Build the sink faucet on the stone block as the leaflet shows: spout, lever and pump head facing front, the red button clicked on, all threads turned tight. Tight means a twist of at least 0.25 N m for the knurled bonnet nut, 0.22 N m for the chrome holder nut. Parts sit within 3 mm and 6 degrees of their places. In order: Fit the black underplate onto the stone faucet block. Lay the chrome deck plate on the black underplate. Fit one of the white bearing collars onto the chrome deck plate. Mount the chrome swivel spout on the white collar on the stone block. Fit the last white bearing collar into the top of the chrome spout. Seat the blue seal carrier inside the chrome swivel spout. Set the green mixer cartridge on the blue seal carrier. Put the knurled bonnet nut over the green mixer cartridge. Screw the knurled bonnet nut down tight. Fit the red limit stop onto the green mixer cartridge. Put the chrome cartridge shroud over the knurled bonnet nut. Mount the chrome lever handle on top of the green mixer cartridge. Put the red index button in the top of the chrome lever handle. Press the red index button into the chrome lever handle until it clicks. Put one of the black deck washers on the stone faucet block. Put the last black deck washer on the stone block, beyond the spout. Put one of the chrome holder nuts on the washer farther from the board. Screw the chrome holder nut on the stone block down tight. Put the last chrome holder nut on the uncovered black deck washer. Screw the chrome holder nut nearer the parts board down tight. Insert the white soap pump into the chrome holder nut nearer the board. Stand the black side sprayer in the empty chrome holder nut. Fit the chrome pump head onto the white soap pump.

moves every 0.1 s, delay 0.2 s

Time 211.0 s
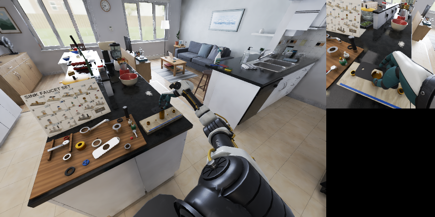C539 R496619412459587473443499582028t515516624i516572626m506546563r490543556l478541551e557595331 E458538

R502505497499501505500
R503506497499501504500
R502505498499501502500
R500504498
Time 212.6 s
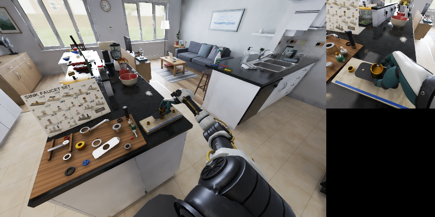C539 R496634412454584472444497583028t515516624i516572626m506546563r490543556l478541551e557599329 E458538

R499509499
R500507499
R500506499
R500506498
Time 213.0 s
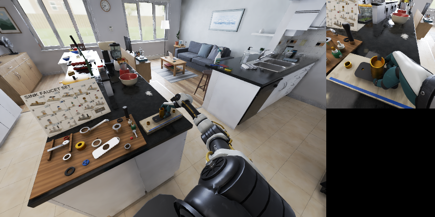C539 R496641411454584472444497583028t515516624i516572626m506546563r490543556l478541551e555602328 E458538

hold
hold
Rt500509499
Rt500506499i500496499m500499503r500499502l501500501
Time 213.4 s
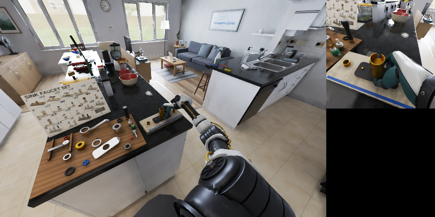C539 R496644412454584472444497583028t516516624i516572626m506546563r490543556l478541551e554603328 E458538

R499498499t500499500i500505500m500499506r500499504l501498503
Rt499495500i499510500m500497509r500496507l501498507
Rt499494500i499511500m500499508r500498508
Rt499493500m500500506
R500498498l500500502
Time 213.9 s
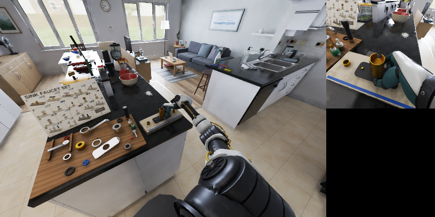C539 R496644412454584472444497583030t516515624i515576626m506544569r490541560l479540554e554603328 E458538

Rt499496500
Rt500499500l500500501
Rt500501500
R499496498t500496500i500506500
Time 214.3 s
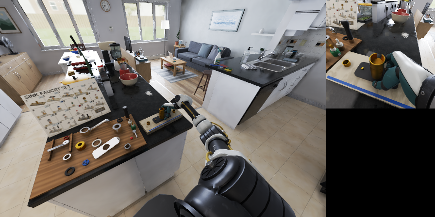C539 R496644412454584472444497583040t515508624i515584626m506544574r490540566l478539559e554603327 E458538

R499485498t500496500
R500473498
R501464499
R500461499
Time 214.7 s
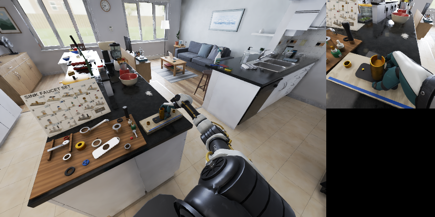C539 R496641411454584472444497583046t515505624i515589626m506544574r490540566l478539559e555602327 E458538

R499460499
R497462496
R486473487500499499500
R472486476501497498500
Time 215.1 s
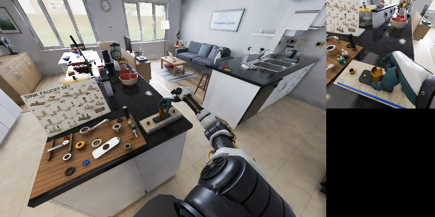C539 R496626412454585473444497583047t515505624i515589626m506544574r490540566l478539559e559597329 E458538

R460499468501496498500
R455507464501496498500
R453512462501496497500
R453511463502496497500
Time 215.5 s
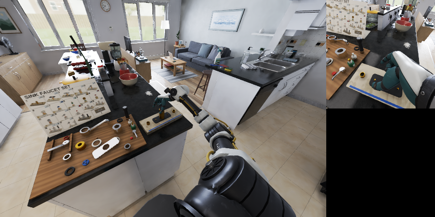C539 R484622402457586472441497581047t515505624i515589626m506544574r490540566l478539559e559599328 E458538

R454511463502496497500
R454511463501496497500
R454511462501495497500
R453511462502495498500
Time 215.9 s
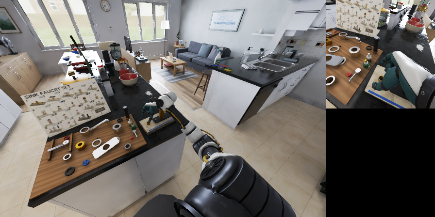C539 R466627387463588472437498577047t515505624i515589626m506544574r490540566l478539559e546612322 E458538

R454511462502496497500
R454511463502496497500
R455511463502496497500
R457511465502496497500
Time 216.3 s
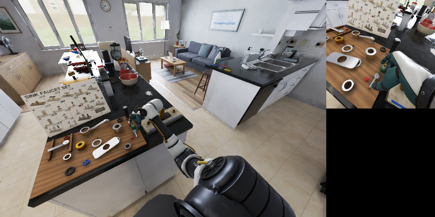C539 R448633373468590471432499574047t515505624i515589626m506544574r490540566l478539559e525624312 E458538

R465508471501497498500
R475505479501498499500
R488502489501499499500
hold
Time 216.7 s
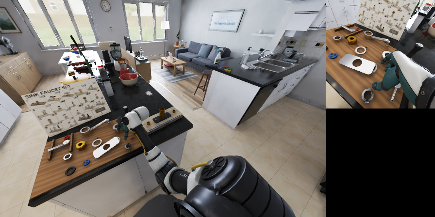C539 R432637361472592472429500570047t515505624i515589626m506544574r490540566l478539559e504628298 E458538

hold
hold
hold
B501504500
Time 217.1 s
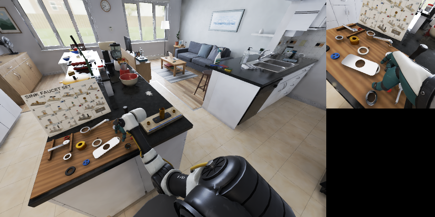C539 R430638359473592472428500570047t515505624i515589626m506544574r490540566l478539559e500628295 E458538

B504516500
B507531500
B509541501
B509540501
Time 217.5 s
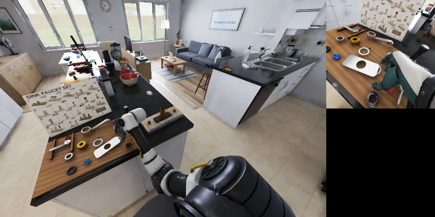C539 R429638358472592472428500570047t515505624i515589626m506544574r490540566l478539559e498628294 E458538

B508532500
B504516500
hold
hold
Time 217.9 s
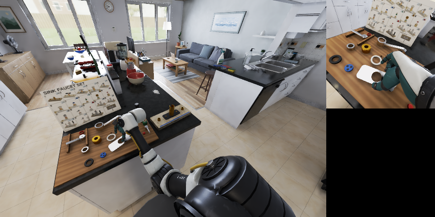C538 R432638360473592473428500570047t515505624i515589626m506544574r490540566l478539559e504628297 E458538

hold
hold
hold
hold
